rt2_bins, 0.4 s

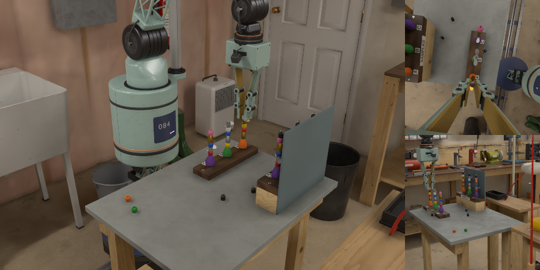R 560 -17 159, 0 0 -100, -100 0 0, 15. Camera 1332 -1043 682, -62 66 -43, 73 69 1

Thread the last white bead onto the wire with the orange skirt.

0 128 129 128 128 128 128 212
